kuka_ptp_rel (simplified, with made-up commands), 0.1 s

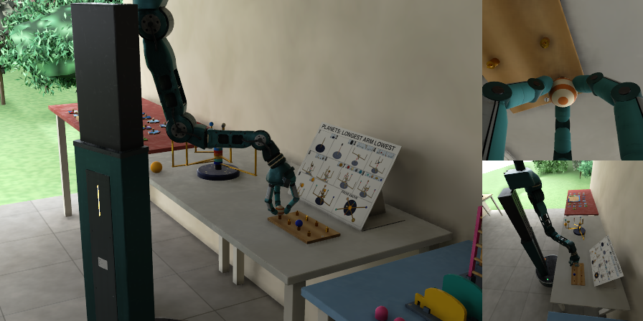R joints 55 7 82 -13 -51 -160, 296 -346 45, 0 0 -100, -33 94 0, 25, tips 0 -21 151, 18 11 151, -18 10 151. Torso joints 772. Base. Camera -1252 -1479 769, 73 62 -28, 65 -76 0

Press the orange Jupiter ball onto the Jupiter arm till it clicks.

PTP_REL {A1 0.00, A2 -0.14, A3 1.48, A4 0.23, A5 -1.30, A6 -0.38}
GRIP(10.7)
